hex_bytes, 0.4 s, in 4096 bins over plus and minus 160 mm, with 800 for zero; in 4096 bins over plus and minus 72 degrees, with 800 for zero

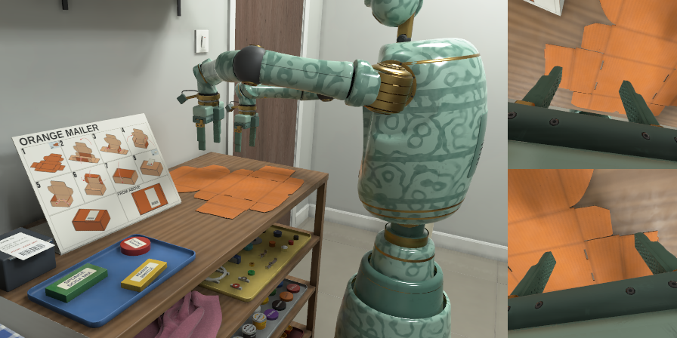R -19 428 1632, -2 100 -4, 42 5 91, 110. L -126 348 1357, 2 100 4, 42 -5 90, 80. Base. Camera 535, 1 30 95, 100 -3 0

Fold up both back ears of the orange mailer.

8008008008008008000008D385BB567FC7FF80045D800800800
